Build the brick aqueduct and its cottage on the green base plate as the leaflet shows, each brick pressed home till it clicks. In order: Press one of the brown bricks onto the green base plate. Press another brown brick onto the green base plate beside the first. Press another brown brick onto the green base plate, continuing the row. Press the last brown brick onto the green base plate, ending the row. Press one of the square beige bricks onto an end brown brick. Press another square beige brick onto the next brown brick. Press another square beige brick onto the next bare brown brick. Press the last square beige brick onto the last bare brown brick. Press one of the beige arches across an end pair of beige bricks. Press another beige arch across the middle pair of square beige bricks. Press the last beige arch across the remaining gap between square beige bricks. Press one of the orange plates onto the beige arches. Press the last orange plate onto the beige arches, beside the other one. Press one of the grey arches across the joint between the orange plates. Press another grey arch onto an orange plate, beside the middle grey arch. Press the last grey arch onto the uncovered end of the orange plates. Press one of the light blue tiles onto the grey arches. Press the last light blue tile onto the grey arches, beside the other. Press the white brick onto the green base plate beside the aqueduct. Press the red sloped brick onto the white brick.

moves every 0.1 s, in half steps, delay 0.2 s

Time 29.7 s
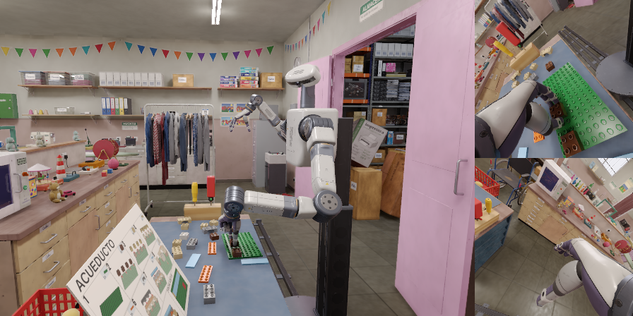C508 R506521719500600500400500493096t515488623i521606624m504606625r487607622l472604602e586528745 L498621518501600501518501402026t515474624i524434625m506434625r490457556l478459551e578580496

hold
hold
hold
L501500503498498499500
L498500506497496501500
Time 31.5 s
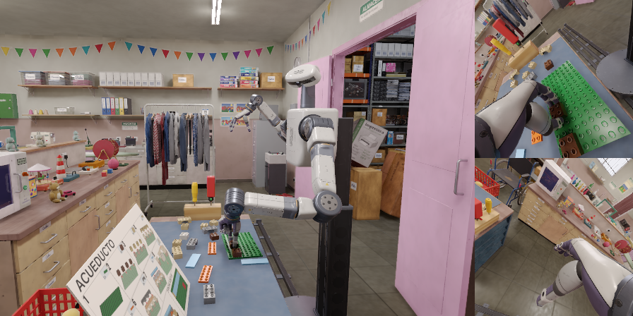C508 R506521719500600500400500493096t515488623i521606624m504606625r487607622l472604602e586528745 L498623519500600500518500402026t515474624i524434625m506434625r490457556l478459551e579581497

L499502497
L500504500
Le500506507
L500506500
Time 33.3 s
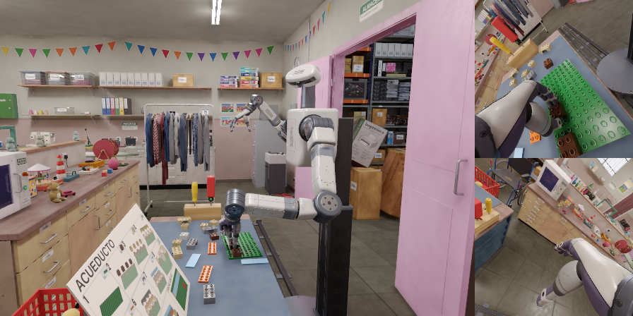C508 R506521720500600500400500493096t515488623i521606624m504606625r487607622l472604602e586528745 L498624519500600499519499402026t515475624i523434625m506434625r490457556l478459551e579581498

L499482502t500504500i499495500m500495500
L499464509t500501500i500498500m500498500r500501502l500501501
L498460535500502500500t500504500i501495500m500495500r500502503l500500503
L498468564i501496500m500496500r500503504l500501503
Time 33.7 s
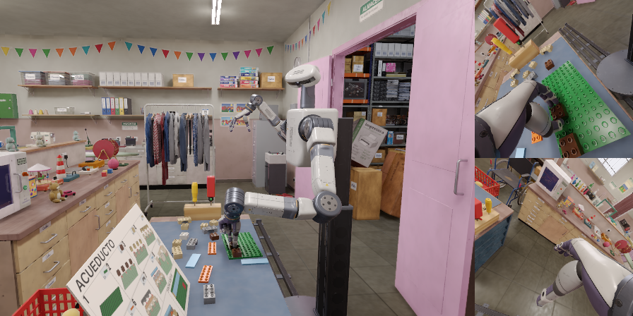C508 R506521719500600500400500493096t515488623i521606624m504606625r487607622l472604602e586528745 L498621519501600500519499402034t515479624i522430625m506430625r490457556l478459551e579581497

L496474591500504500500i501496500m500496500r500502506l501502506
L494476605500504500500t500501500l500501503e477522537
L494476612502504501500i500499500r500500504l500500503e472526544
L495478610502504501500r500500502l500500502e468524546
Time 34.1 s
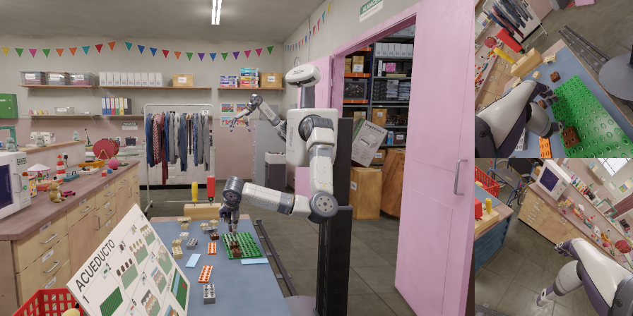C508 R506521719500600500400500493096t515488623i521606624m504606625r487607622l472604602e586528745 L497615534501600499517499401041t515482624i524426625m506426625r490460562l478461556e576582499

L497484604r500500502e470520545
L495492596500504500500r500500502e471518546
L497510575l501500501
L498526552503502499500l501500501
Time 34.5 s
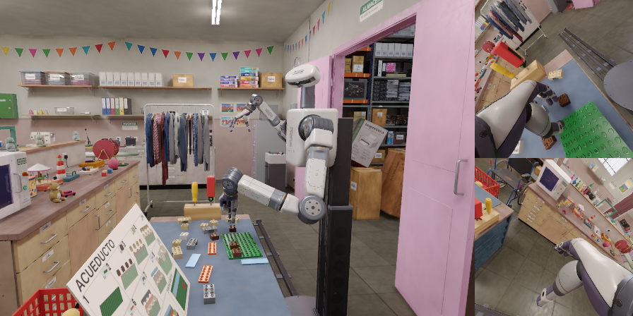C508 R506521719500600500400500493096t515488623i521606624m504606625r487607622l472604602e586528745 L496610557500600499515499401042t515482624i523425625m506425625r490460565l478461558e570587509

L500534529
L500534510
L500520500
hold
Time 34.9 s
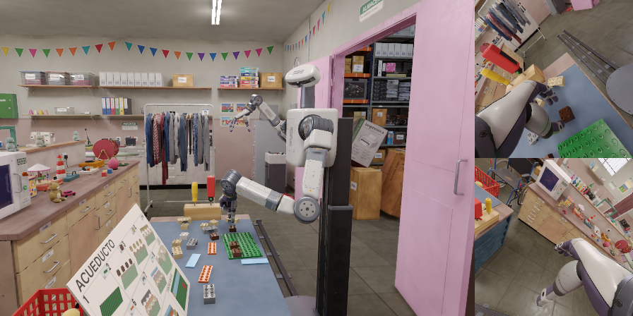C508 R506521719500600500400500493096t515488623i521606624m504606625r487607622l472604602e586528745 L495616567501600500513500401042t515482624i523425625m506425625r490460566l479461559e568590516

hold
L500500500
L500504500499502502500
L500518500499506502500
L500532500499508502500
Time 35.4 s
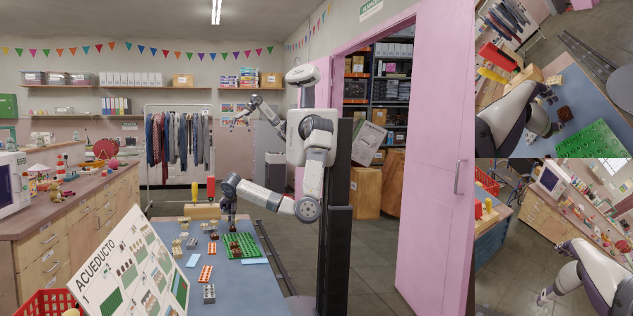C508 R506521719500600500400500493096t515488623i521606624m504606625r487607622l472604602e586528745 L495617567500600500513500401042t515482624i523425625m506425625r490460566l479461559e568590516

L500536500t501495500i500502500m500502500r500500499
L498530499500502500500t500498500r500499500
L500518500t501494500i500503500m500503500r500500499
L500506500t500500501i500499500m500499500r500500501
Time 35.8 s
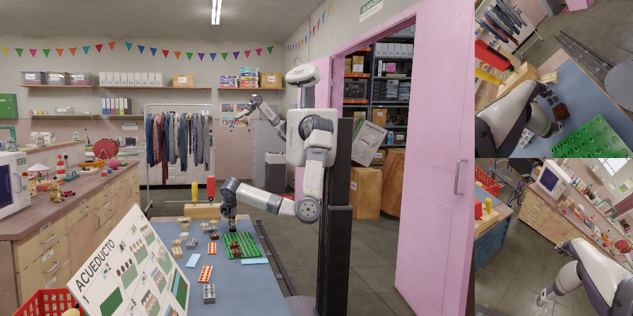C508 R506521719500600500400500493096t515488623i521606624m504606625r487607622l472604602e586528745 L495624567499600500509500400039t515480624i523426625m506426625r490460566l479461559e569590516

Lt500501500i500499500m500499500
Lt500496500i500504500m500504500
Li500504500m500504500
Lt500495500i500504500m500504500
Lt500496500i500504500m500504500
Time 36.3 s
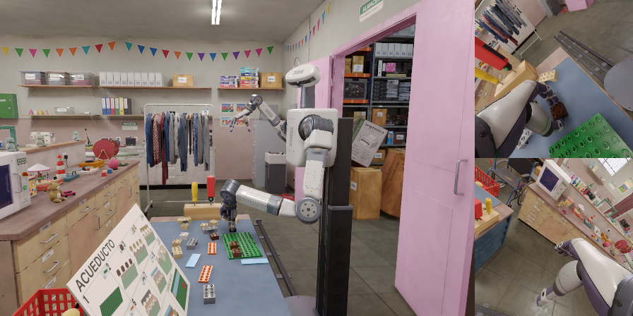C508 R506521719500600500400500493096t515488623i521606624m504606625r487607622l472604602e586528745 L495625567500600500509500400036t515478624i523427625m506427625r490460567l479461559e569591516

Lt500501500i500502500m500502500
Lt501490498i500504499m500504499r500500498l500500499
Lt502478493i499509497m500508496r500500497l500500497
Lt503469489i498513496m500512495
Lt502472489m499513495r500500497
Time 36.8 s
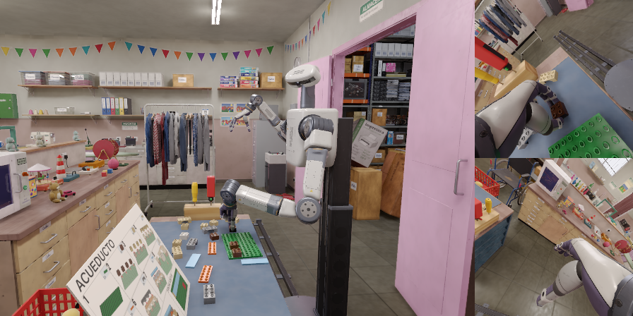C508 R506521719500600500400500493096t515488623i521606624m504606625r487607622l472604602e586528745 L495625567500600500509500400028t515474624i524431625m506431625r490460566l479461559e569591516

Lt502472490i498515496m499514495r500500497l501499498
Lr500500497l501499498
Lr500500497l501499498
Lr500500497l500500498
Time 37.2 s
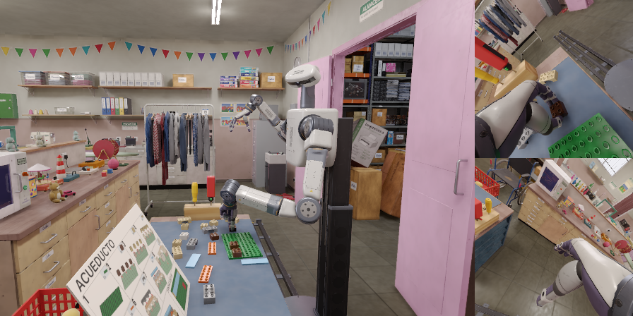C508 R506521719500600500400500493096t515488623i521606624m504606625r487607622l472604602e586528745 L495625567500600500509500400026t515472624i523431625m506431625r490460562l479460556e569591516

L500498500
L499480497r500499497l500500498
L500462490
L500460468500498500500
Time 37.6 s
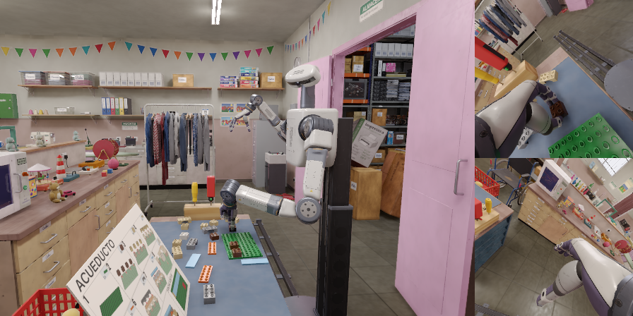C508 R506521719500600500400500493096t515488623i521606624m504606625r487607622l472604602e586528745 L495625567500600500509500400026t515472624i523432625m506432625r490460559l479460553e569591516

L499466441501496498500r499499499l500499499e506488473
L500472415501494498500
L499476402501494498500
L499484402501494498500r500498499l500499499
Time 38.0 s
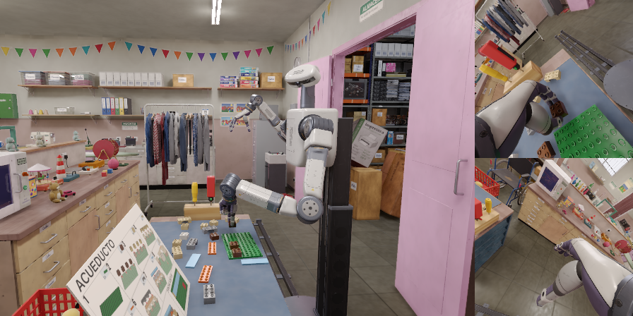C508 R506521719500600500400500493096t515488623i521606624m504606625r487607622l472604602e586528745 L495617558500600500511500401026t515472624i523432625m506432625r490459557l479459552e569589512

L496492410501494498500
L497510433
L500526454498496499500
L500534476
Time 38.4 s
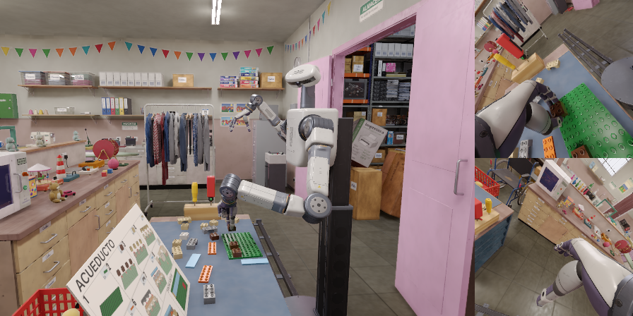C508 R506521719500600500400500493096t515488623i521606624m504606625r487607622l472604602e586528745 L495614538501600501515501401026t515472624i523432625m506432625r490457556l478458551e572584503

L498532492e506508509
L500522500
L502510501
hold
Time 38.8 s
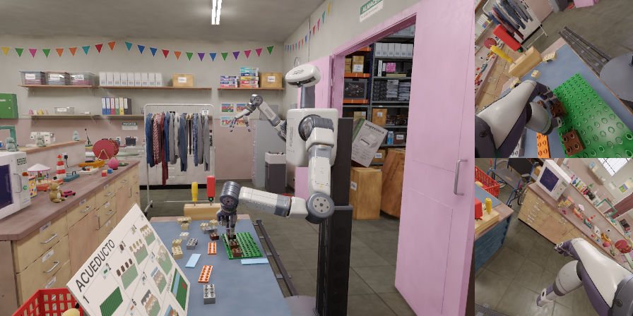C508 R506521719500600500400500493096t515488623i521606624m504606625r487607622l472604602e586528745 L495620534501600501517501401026t515472624i523432625m506432625r490457556l478458551e574583502

hold
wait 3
L496504502
L496508502
L498508503
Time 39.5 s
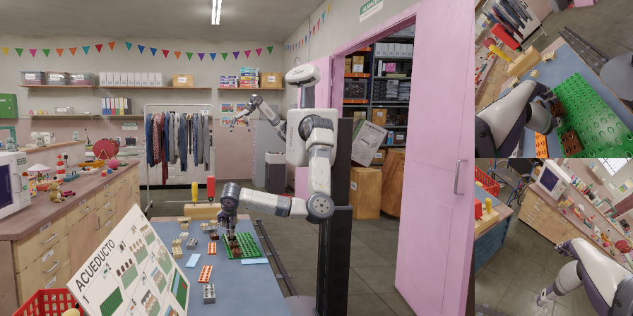C508 R506521719500600500400500493096t515488623i521606624m504606625r487607622l472604602e586528745 L495621534501600500517500401026t515472624i523432625m506432625r490457556l478458551e574584502

L499508502
L500508500
L500508500
L500510500
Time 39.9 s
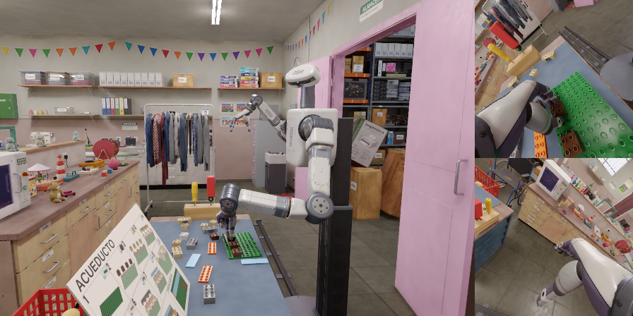C508 R506521719500600500400500493096t515488623i521606624m504606625r487607622l472604602e586528745 L494623534501600501517500401026t515472624i523432625m506432625r490457556l478458551e574584503

L500508500500500500500
hold
hold
L501504498
L501502498
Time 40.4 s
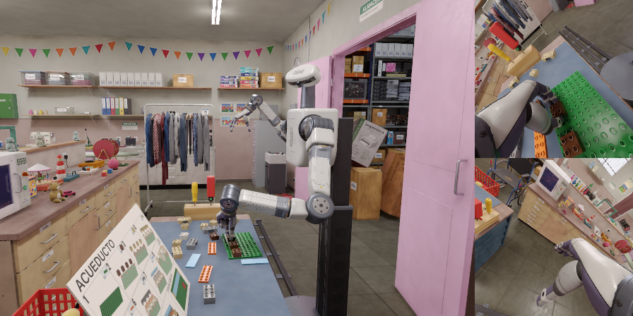C508 R506521719500600500400500493096t515488623i521606624m504606625r487607622l472604602e586528745 L494623534500600501517501401026t515472624i523432625m506432625r490457556l478458551e574584503

L499502497500498500500
L501502496
L502504497
L501506498
L500506500
